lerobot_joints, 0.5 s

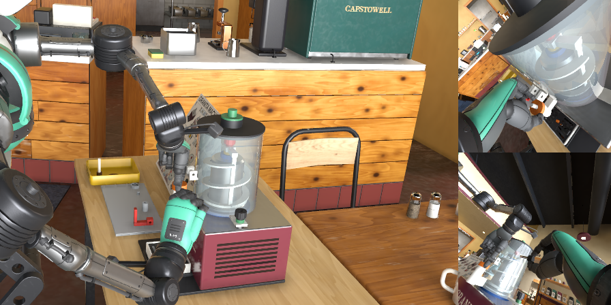R joints 32 76 -73 97 -139 -74 -156, 414 -231 273, 55 83 -14, 8 11 99, 2, tips 15 36 124, 16 60 125, 7 45 62, -10 43 56, -22 42 51. L joints 96 -2 -105 82 76 -107 151, 443 -38 230, 3 0 -100, -38 -93 -1, 17, tips 15 -25 124, 15 -69 125, 7 -45 63, -10 -43 56, -22 -42 51. Torso joints 334. Base. Camera 117 -1238 790, 32 88 -36, 95 -32 8
{"right_j1.pos": 31.7, "right_j2.pos": 75.6, "right_j3.pos": -72.9, "right_j4.pos": 96.5, "right_j5.pos": -138.8, "right_j6.pos": -74.0, "right_j7.pos": -156.3, "right_grip.pos": 2, "right_thumb_x.pos": 15.4, "right_thumb_y.pos": 35.6, "right_thumb_z.pos": 123.8, "right_index_x.pos": 15.5, "right_index_y.pos": 60.4, "right_index_z.pos": 125.3, "right_middle_x.pos": 6.7, "right_middle_y.pos": 45.4, "right_middle_z.pos": 62.2, "right_ring_x.pos": -10.1, "right_ring_y.pos": 43.2, "right_ring_z.pos": 55.7, "right_little_x.pos": -21.9, "right_little_y.pos": 41.7, "right_little_z.pos": 50.7, "left_j1.pos": 95.7, "left_j2.pos": -1.8, "left_j3.pos": -105.4, "left_j4.pos": 82.0, "left_j5.pos": 75.8, "left_j6.pos": -107.2, "left_j7.pos": 150.5, "left_grip.pos": 18, "left_thumb_x.pos": 15.2, "left_thumb_y.pos": -24.8, "left_thumb_z.pos": 124.1, "left_index_x.pos": 15.1, "left_index_y.pos": -69.2, "left_index_z.pos": 125.1, "left_middle_x.pos": 6.7, "left_middle_y.pos": -45.0, "left_middle_z.pos": 62.7, "left_ring_x.pos": -9.9, "left_ring_y.pos": -43.1, "left_ring_z.pos": 55.9, "left_little_x.pos": -21.8, "left_little_y.pos": -41.9, "left_little_z.pos": 51.1, "t1.pos": 334.0, "forward.pos": 0.0, "left.pos": 0.0, "turn_left.pos": 0.0}

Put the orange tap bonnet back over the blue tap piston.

{"right_j1.pos": 31.8, "right_j2.pos": 75.6, "right_j3.pos": -72.9, "right_j4.pos": 96.5, "right_j5.pos": -138.8, "right_j6.pos": -73.9, "right_j7.pos": -156.3, "right_grip.pos": 0, "right_thumb_x.pos": 16.5, "right_thumb_y.pos": 47.2, "right_thumb_z.pos": 119.9, "right_index_x.pos": 17.7, "right_index_y.pos": 47.7, "right_index_z.pos": 120.8, "right_middle_x.pos": 6.6, "right_middle_y.pos": 45.5, "right_middle_z.pos": 62.2, "right_ring_x.pos": -10.2, "right_ring_y.pos": 43.5, "right_ring_z.pos": 55.5, "right_little_x.pos": -21.5, "right_little_y.pos": 41.7, "right_little_z.pos": 50.7, "left_j1.pos": 95.4, "left_j2.pos": -1.9, "left_j3.pos": -105.6, "left_j4.pos": 81.8, "left_j5.pos": 75.5, "left_j6.pos": -107.0, "left_j7.pos": 150.6, "left_grip.pos": 2, "left_thumb_x.pos": 16.4, "left_thumb_y.pos": -38.9, "left_thumb_z.pos": 120.9, "left_index_x.pos": 16.9, "left_index_y.pos": -55.6, "left_index_z.pos": 121.8, "left_middle_x.pos": 6.8, "left_middle_y.pos": -45.0, "left_middle_z.pos": 62.6, "left_ring_x.pos": -10.0, "left_ring_y.pos": -43.4, "left_ring_z.pos": 55.7, "left_little_x.pos": -21.3, "left_little_y.pos": -41.5, "left_little_z.pos": 51.2, "t1.pos": 333.9, "forward.pos": 0.0, "left.pos": 0.0, "turn_left.pos": 0.0}
